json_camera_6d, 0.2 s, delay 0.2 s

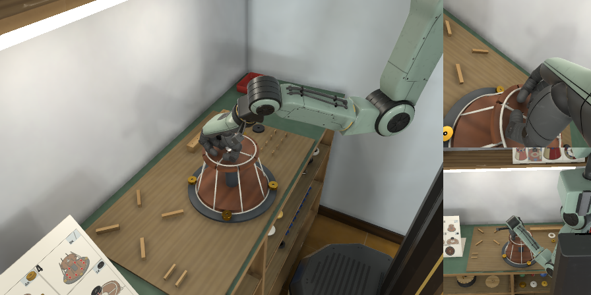R 1 28 920, 9 74 66, -82 -32 47, 6, tips 22 40 128, 23 78 131, 8 52 89, -13 49 79. Base. Camera 779, -5 -77 -63
{"arm": {"position": [0.001, 0.028, 0.920], "rotation": [-0.563, 0.586, -0.584, -0.822, -0.324, 0.468], "gripper": 0.006, "thumb": [0.022, 0.040, 0.128], "index": [0.023, 0.078, 0.131], "middle": [0.008, 0.052, 0.089], "ring": [-0.013, 0.049, 0.079]}, "base": [0.000, 0.000, 0.000]}

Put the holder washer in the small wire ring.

{"arm": {"position": [-0.003, -0.030, 0.919], "rotation": [-0.674, 0.513, -0.532, -0.736, -0.401, 0.546], "gripper": 0.004, "thumb": [0.022, 0.040, 0.128], "index": [0.024, 0.073, 0.131], "middle": [0.008, 0.053, 0.089], "ring": [-0.013, 0.049, 0.080]}, "base": [0.000, 0.000, 0.000]}
